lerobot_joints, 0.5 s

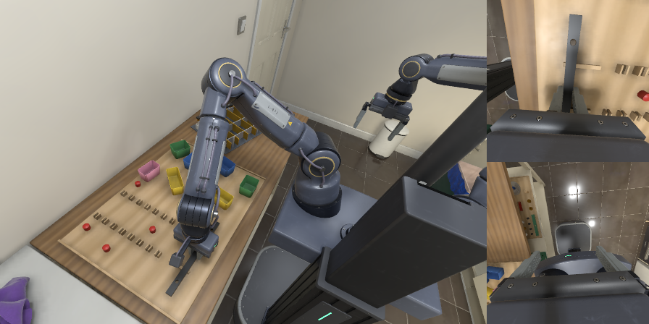R joints -43 25 12 99 -17 74 62, 304 52 284, 0 0 -100, 0 -100 0, 110. L joints 113 43 -49 108 67 54 -19, -267 405 28, 0 0 -100, 1 100 0, 17. Torso joints 574. Base. Camera -503 248 695, 68 21 -70, 43 -89 15
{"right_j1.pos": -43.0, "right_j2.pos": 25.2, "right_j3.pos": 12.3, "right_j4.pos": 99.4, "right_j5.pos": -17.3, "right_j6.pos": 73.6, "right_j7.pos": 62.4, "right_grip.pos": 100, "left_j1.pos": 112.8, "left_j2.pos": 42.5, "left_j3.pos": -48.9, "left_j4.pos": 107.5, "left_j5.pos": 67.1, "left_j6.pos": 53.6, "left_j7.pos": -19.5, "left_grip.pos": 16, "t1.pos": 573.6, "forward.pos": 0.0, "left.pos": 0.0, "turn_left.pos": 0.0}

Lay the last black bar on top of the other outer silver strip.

{"right_j1.pos": -43.0, "right_j2.pos": 25.2, "right_j3.pos": 12.3, "right_j4.pos": 99.4, "right_j5.pos": -17.3, "right_j6.pos": 73.6, "right_j7.pos": 62.4, "right_grip.pos": 100, "left_j1.pos": 107.5, "left_j2.pos": 33.3, "left_j3.pos": -55.9, "left_j4.pos": 108.7, "left_j5.pos": 57.2, "left_j6.pos": 57.7, "left_j7.pos": -13.3, "left_grip.pos": 0, "t1.pos": 573.6, "forward.pos": 0.0, "left.pos": 0.0, "turn_left.pos": 0.0}
